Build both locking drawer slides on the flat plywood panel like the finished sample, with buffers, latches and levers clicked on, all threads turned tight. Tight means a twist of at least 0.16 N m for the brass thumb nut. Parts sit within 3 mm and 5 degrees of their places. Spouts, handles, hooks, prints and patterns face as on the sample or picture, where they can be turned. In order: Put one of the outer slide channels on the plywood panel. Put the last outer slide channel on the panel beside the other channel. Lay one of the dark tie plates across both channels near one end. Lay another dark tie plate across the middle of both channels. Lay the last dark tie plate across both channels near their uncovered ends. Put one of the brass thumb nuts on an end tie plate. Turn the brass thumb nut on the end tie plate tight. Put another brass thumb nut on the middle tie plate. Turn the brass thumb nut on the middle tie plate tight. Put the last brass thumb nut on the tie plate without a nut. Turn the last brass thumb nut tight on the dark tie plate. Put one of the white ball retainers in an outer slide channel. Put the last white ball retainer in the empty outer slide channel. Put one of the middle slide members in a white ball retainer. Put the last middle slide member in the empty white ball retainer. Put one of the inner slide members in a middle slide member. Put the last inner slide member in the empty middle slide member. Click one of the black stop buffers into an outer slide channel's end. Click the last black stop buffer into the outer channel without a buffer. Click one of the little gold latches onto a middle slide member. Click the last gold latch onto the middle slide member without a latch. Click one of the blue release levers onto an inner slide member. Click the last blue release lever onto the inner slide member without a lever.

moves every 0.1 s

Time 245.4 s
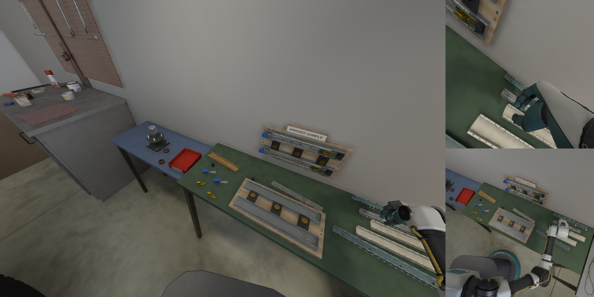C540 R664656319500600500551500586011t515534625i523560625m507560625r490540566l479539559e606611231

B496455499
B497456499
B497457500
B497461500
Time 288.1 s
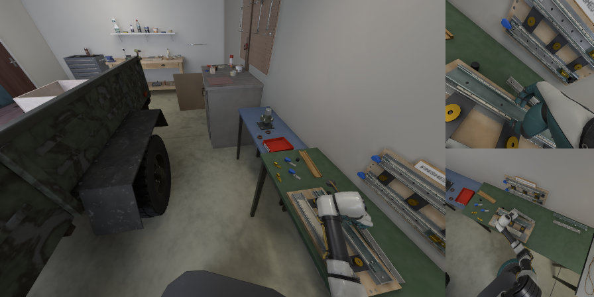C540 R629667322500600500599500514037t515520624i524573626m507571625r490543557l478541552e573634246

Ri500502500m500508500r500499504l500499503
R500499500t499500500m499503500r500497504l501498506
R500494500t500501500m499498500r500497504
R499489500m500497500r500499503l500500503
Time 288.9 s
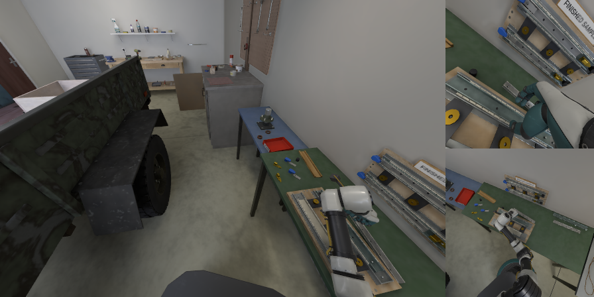C540 R629658322500600500599500514039t515520624i524574626m507574625r490540565l478539559e574633247

R499488499l501500501
R499494500r500500501
hold
hold
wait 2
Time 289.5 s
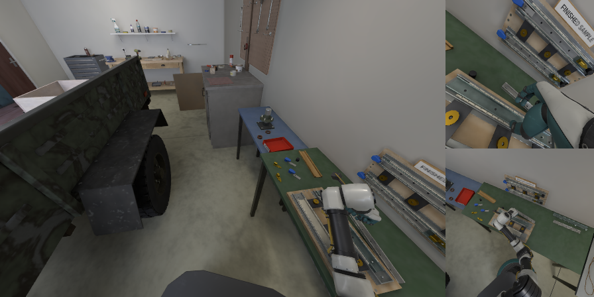C540 R629656322500600500599500514039t515520624i524574626m507574625r490540566l479539560e575632248

R505498495500495498500t500505500i499492499m500494500
R514498489501489495500t500511500i499487499m500488500
R527499480503480492500t500511500i500488500m500488500
R535499475504474489500t500510500i500496500m500495500
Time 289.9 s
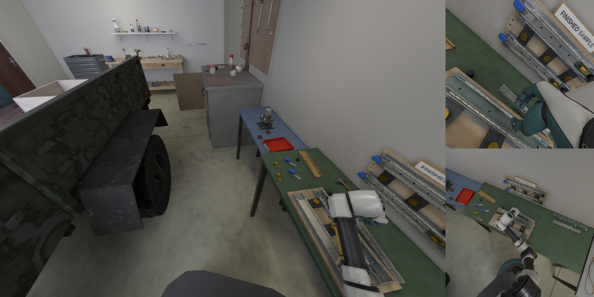C540 R635656319506600501596494527020t515528624i524563625m507564625r490540566l479539560e581632238

R537498473505472489500t500503500i500497500m500496500
R533498476505474490500t500503500
R523498483505481493500t500504498i500495499m500496498l500500499
R513498491504488496500t499500500i501500500m500499500l500499500
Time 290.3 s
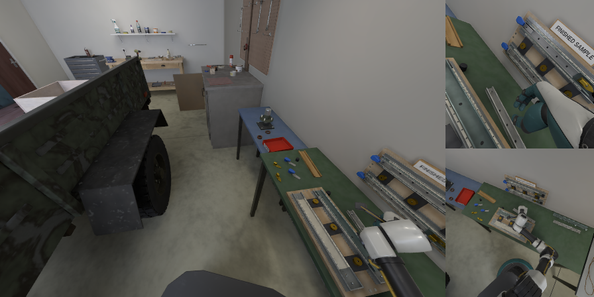C540 R648656311517598511580480556012t515533624i524560625m507560625r490540566l479539560e598620214

R505498497t500507498i499497499m499496499r500500499l500500499
Rt501512496i499495498m499494498r500500497l500500497
Rt500498500i500501500m500501500r500500501l500500501
Rt500495502r500500501l500500501
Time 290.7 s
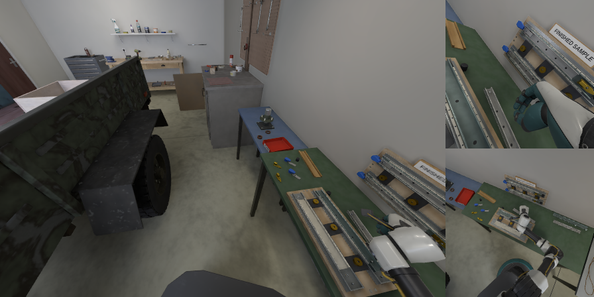C540 R650656310517597514577478560000t516542621i523556624m506556623r490540564l479539558e602616210

hold
Ri500502501
hold
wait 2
B500498497
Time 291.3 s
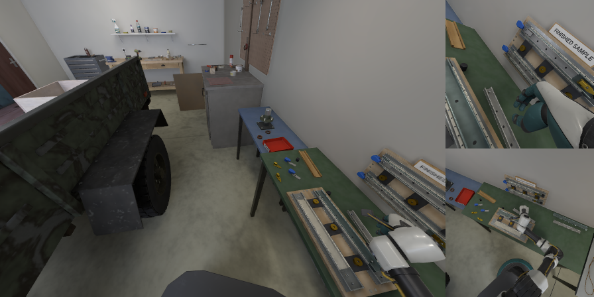C540 R650656310517597514577478560012t515534624i524560625m506560625r490540566l479539559e602616210

R499499501 B499494487
B498488472
B497482457
B496476445
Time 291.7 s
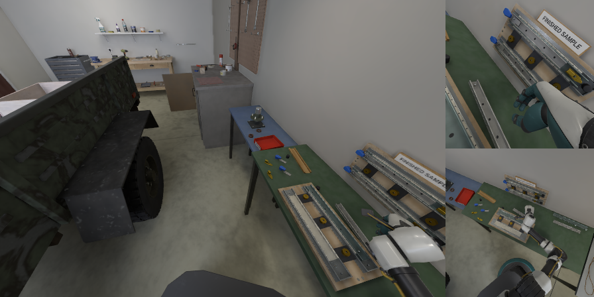C540 R651656310518597514577478560012t515534624i524560625m506560625r490540566l479539559e604617207

B495471437
R499498499 B494469430
B493468426
B493468427
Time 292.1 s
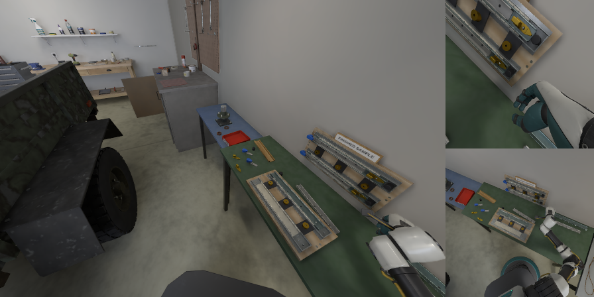C540 R650657310517598514577478560012t515534624i524560625m506560625r490540566l479539559e601617210

B494469430
B495473438
B496477447
B497483459
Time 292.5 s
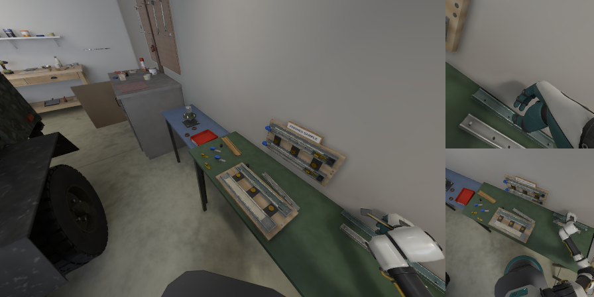C540 R649656310517598514577478560012t515534624i524560625m506560625r490540566l479539559e601617210

B498489474
B499495488
hold
hold
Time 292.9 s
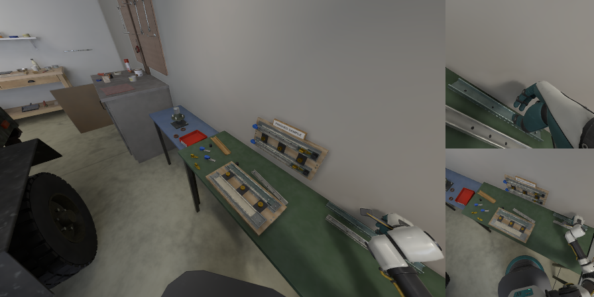C540 R649656310517597514577478560012t515534624i524560625m506560625r490540566l479539559e600617211

hold
hold
hold
hold
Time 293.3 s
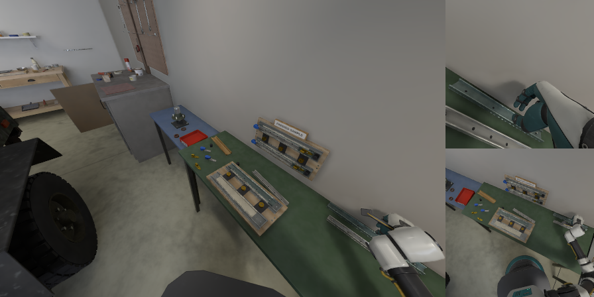C540 R650656310517597514577478560012t515534624i524560625m506560625r490540566l479539559e602617210

hold
hold
R502506505
R506515510500499499500
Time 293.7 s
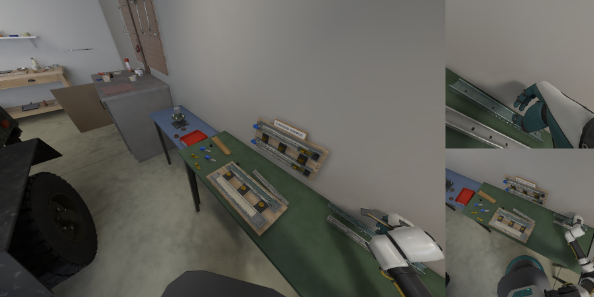C540 R651657310517597514577478560012t515534624i524560625m506560625r490540566l479539559e601618211

R505526509
R502532505
R499532501
R499527500500500500500
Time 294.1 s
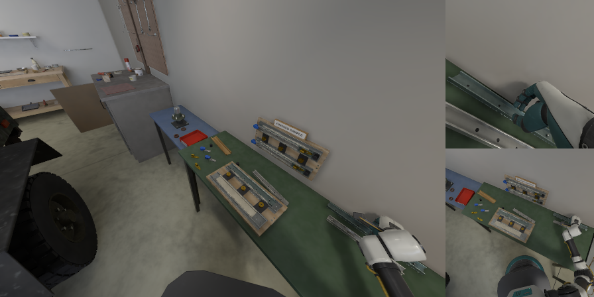C540 R652669313518597514576477560012t515534624i524560625m506560625r490540566l479539559e594625216

R499517500
R499510499
R499504500
hold
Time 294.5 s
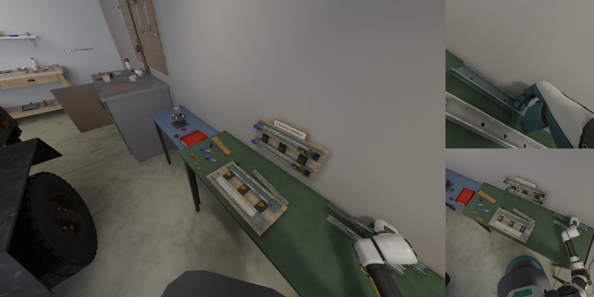C540 R652674313518597514576477560012t515534624i524560625m506560625r490540566l479539559e591627218

hold
Rt500505500i500495500m500496501
hold
Rt500505500i500495500m500495500
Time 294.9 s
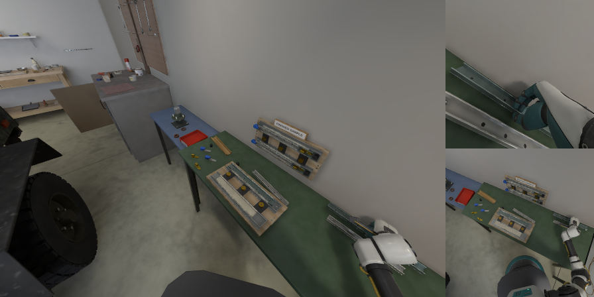C540 R652674313518597514576478560004t515538624i524556626m506557626r490540566l479539559e591627218

Rt500504500i500494500m500494500
Rt500499500i500495500m500494500
Rt501507498i499496499m500497499
R499498500t503523490i497490495m499490494r500501498l500500498
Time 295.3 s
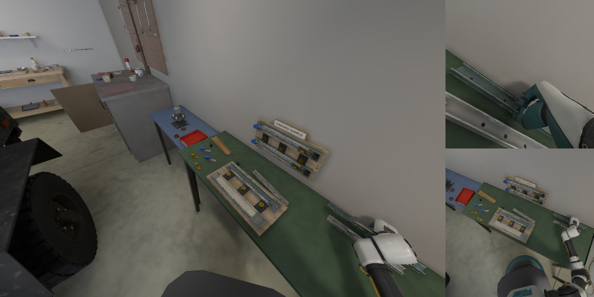C540 R652674313518597514576477560000t515538625i524553626m507553626r490540566l479539559e591627218

R499495500t505538479i496484491m498485489r500500497
R499491500t506541475i495481489m498482488l501500497
R499486500i494480489m498481487r500500497
R498483500i492481490m497480487r500500497l501501498
